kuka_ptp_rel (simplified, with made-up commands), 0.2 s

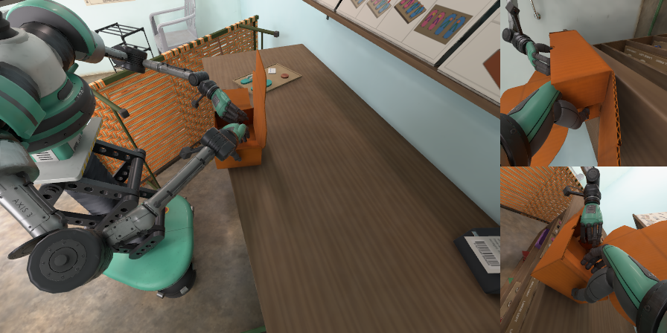R joints 48 48 -48 102 88 -50 -56, 521 -87 862, 31 20 -93, 11 96 24, 52, tips 15 11 125, 21 80 125, 4 77 126, -12 74 121, -27 76 109. L joints 39 50 -49 105 73 -27 -87, 565 99 840, 81 -13 -57, 15 99 -1, 0, tips 15 -41 121, 23 -56 120, 3 -54 116, -15 -80 123, -28 -83 109. Torso joints 232. Base. Camera 476 -617 1369, 10 66 -75, 98 -20 -4

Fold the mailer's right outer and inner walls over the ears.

R: PTP_REL {A1 -0.08, A2 0.09, A3 0.02, A4 0.08, A5 0.03, A6 0.04, A7 -0.03}
R: GRIP(36.2)
